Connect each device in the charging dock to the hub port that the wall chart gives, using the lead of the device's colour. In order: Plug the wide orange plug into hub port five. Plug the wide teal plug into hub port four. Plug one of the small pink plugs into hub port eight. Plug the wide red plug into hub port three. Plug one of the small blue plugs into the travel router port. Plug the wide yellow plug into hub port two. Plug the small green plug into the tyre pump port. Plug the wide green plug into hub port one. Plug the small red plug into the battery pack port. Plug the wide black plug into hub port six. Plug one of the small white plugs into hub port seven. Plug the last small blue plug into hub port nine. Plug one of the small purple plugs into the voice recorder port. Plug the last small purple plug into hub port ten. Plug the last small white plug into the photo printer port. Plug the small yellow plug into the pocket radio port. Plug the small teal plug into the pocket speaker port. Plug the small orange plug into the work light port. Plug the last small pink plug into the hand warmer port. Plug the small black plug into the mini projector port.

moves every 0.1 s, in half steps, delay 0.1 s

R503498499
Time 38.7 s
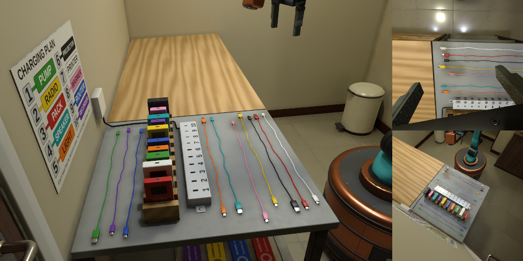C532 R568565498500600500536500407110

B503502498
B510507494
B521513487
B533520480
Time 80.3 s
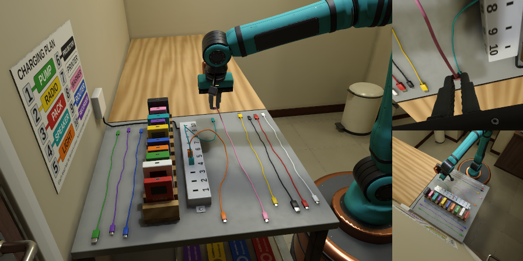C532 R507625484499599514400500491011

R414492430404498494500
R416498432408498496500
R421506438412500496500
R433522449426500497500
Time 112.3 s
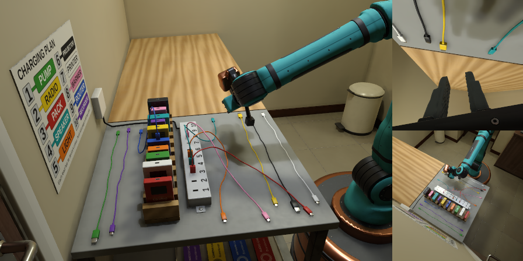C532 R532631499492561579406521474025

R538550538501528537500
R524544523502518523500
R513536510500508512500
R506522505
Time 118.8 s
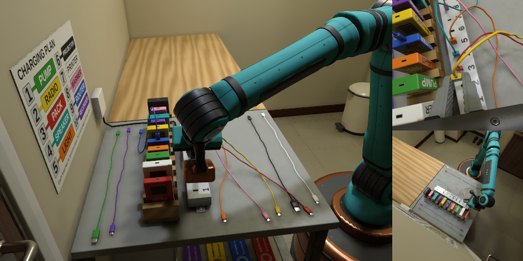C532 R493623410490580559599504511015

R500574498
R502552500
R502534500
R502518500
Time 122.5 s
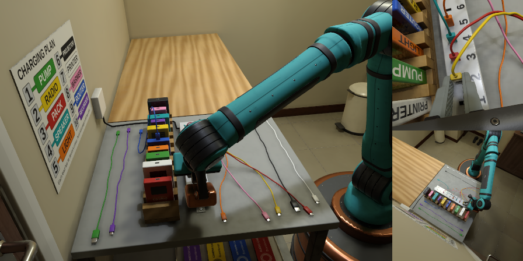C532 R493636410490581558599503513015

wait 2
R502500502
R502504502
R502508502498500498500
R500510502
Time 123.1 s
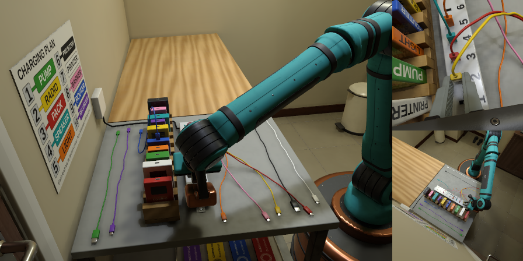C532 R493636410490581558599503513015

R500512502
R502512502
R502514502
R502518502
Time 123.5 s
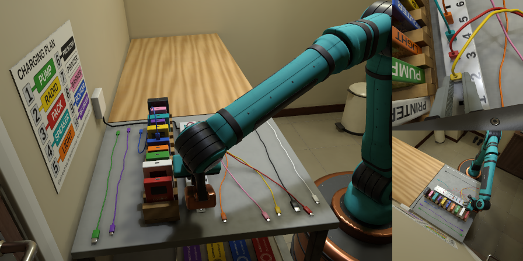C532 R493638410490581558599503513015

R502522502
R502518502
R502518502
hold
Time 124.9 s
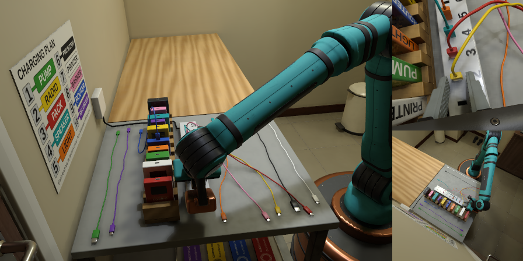C532 R493641409490581558599503513026

hold
R502492498
R503482492
R504462482
R508440473
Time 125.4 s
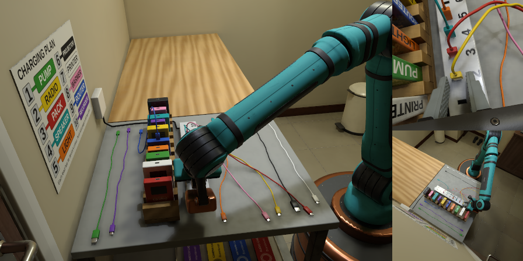C532 R493639408490581558599503513026

R508412471498500500500
R512390471496500499500
R523384481486500498500
R540392489476500497500
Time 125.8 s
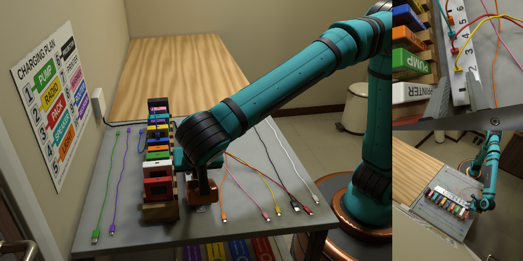C532 R495624404490582556599503513026

R565420495456500494500
R587446498439500492500
R609474496423500490500
R622492494415502489500
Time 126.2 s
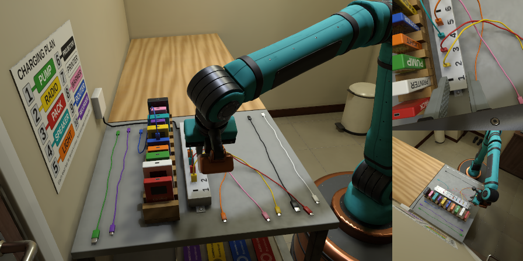C532 R506614403493594532599502513026

R628506493409502488500
R630518490407502488500
R632534492407500489500
R634548494407500487500
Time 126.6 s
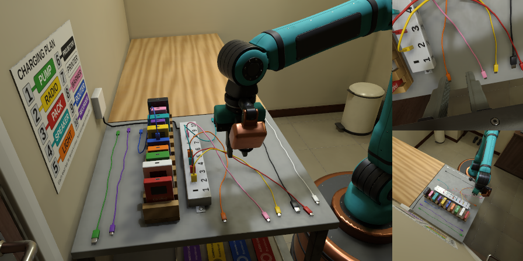C532 R526616401500599485599502511026

R634560493407500487500
R631568495407502487500
R621574496413502488500
R607576498423502489500
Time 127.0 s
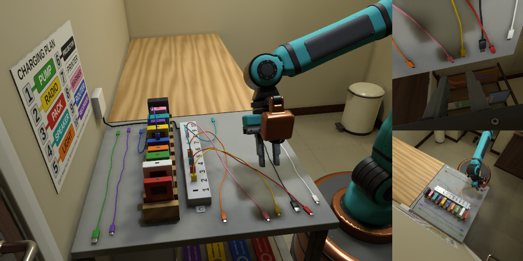C532 R546626400506580440599501511026

R583574499441500492500
R558566500458500494500
R534552502476500497500
R518538502
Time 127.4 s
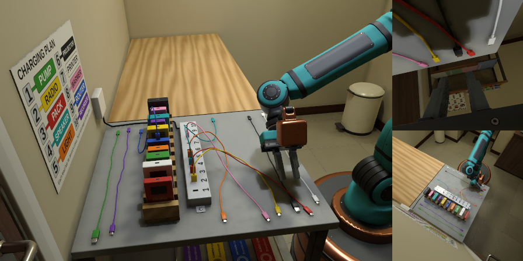C532 R557637400508560420599500510026

R508522501496500500500
hold
hold
hold
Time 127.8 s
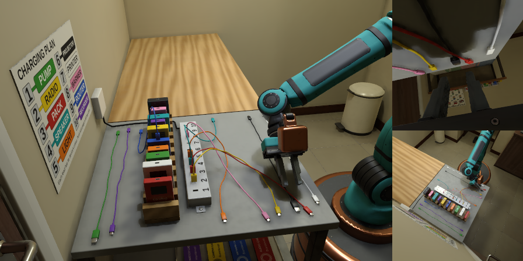C532 R558640400509559419599500510026

hold
hold
hold
R502498498
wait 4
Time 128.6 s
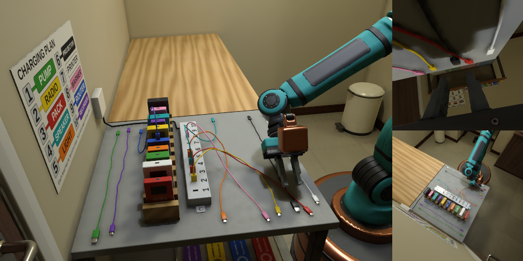C532 R558640400509559419599500510026

R496492504502502498495
R489484507505504494500
R470470517513512487500
R451460529522522478500
R424448546533534469500
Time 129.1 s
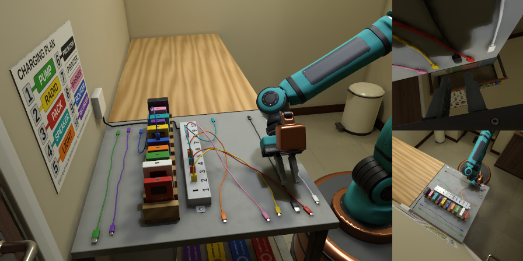C532 R556639401508560421600497508021

R403440559542544460500
R388436567548554458500
R382436571552560459500
R379434572553566462500
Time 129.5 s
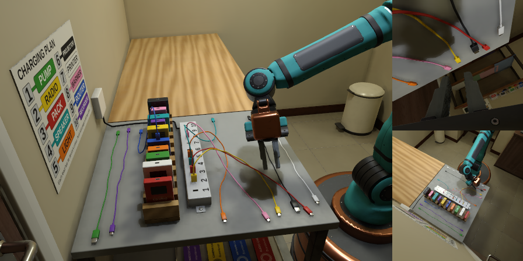C532 R543630409506573432597478486021

R378434574551568466500
R378434573551572470500
R378438574551574476500
R377442576550576481500
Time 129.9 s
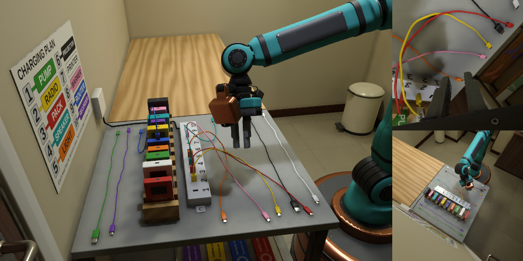C532 R521619421502590456576470442021

R377446575549576484500
R376450575548578489500
R378454576548580495500
R377454574547580501500
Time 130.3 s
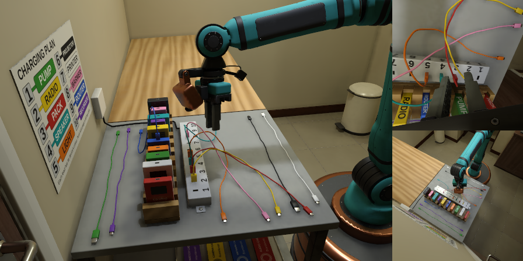C532 R502611433498598481542484411021

R378454576547580506500
R377454575545580511500
R378456577544580516500
R377462575543580521500
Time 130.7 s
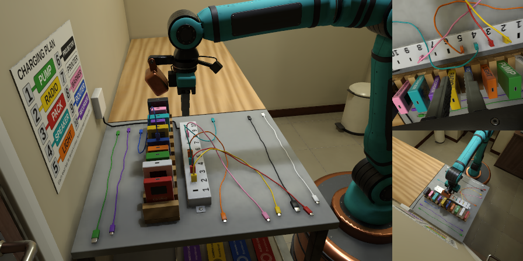C532 R483604445494600507500507400021

R378472574543578526500
R379490575542576532500
R378510575542574536500
R379534574541572541500
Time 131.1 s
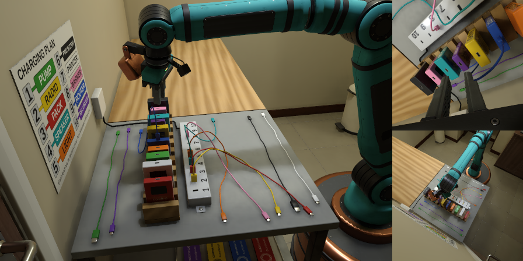C532 R464601457489594533458525413021

R378556573542570545500
R379574572540568550500
R380586571539564554500
R383596569536558556500
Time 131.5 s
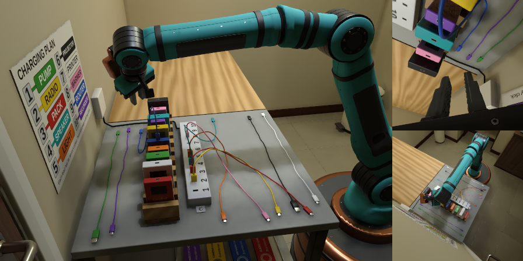C532 R445609468486581556423526442021

R390604564535552556500
R406610555529542552500
R425612544523534542500
R450604529516522529500
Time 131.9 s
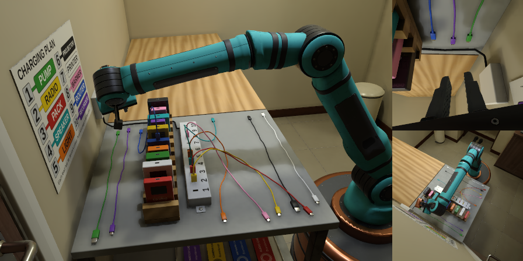C532 R428625478483565574405509470021

R470592518510512517500
R487568509
R495544503
R500524500
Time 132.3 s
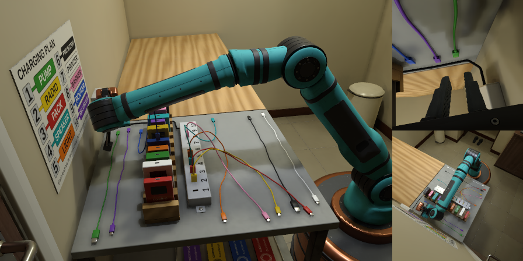C532 R423639481482559579402500478021

hold
R502502500500500500500
hold
R502498500
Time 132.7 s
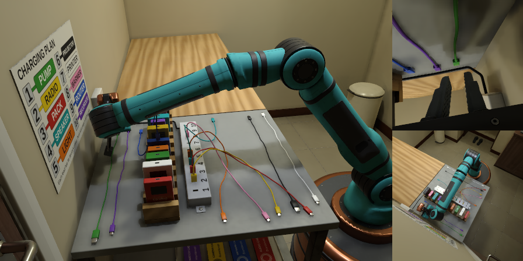C532 R422641481482559579402500478021

hold
R501500504
R500504510
R497512524500498500500
R492522535
R491530541502496500500
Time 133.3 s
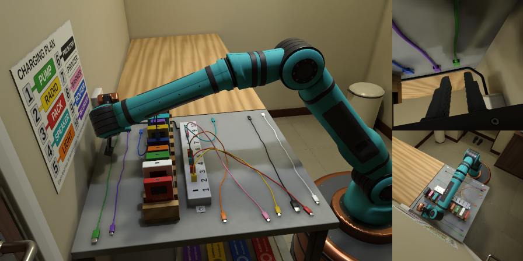C532 R422643483482559579403500478021

R492534535
R495530523
R499522512
R501514504
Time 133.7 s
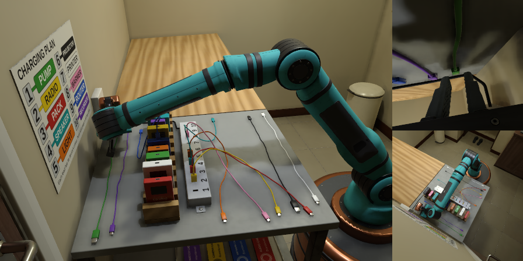C532 R420647488481559579403501476021

hold
R502502500
hold
R502500500498500500479
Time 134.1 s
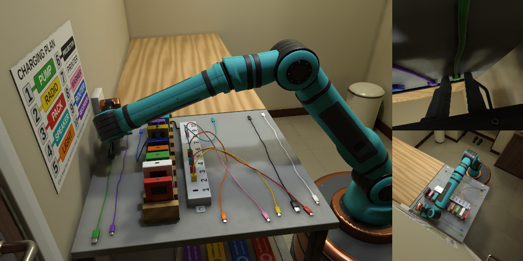C532 R420649488481558579403500476021

hold
hold
R502500500500500500500
hold
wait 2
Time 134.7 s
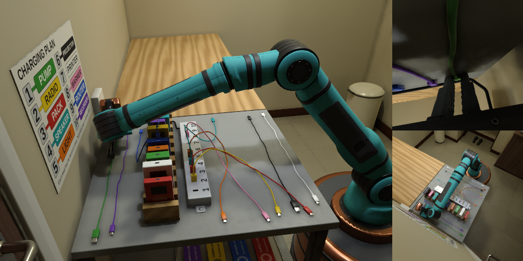C532 R420649488481559579403500476011

R502492500
R502480500
R502454500
R504424501
R504390501
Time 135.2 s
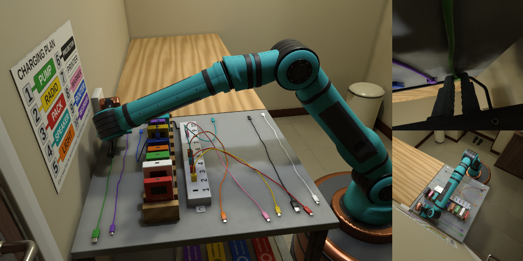C532 R420646488481559579403500476011

R504364501
R502346500
R502338499
R510346486492500500500
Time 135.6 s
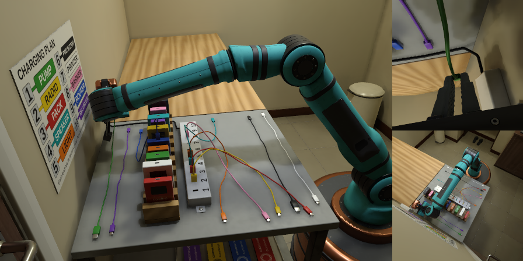C532 R420626489481559578403500476011

R522360470482500498500
R542390445464502495500
R561420418448502493500
R578450391430502491500
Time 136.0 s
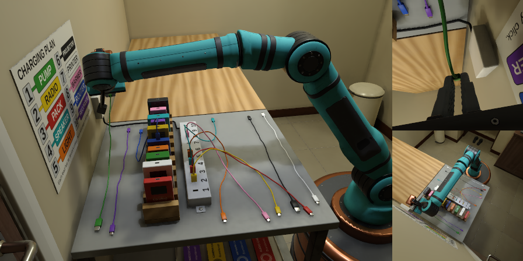C532 R424606484482567572403499477011

R590466371418504489500
R597476358411504485500
R599478350407504485500
R600482349407504484500
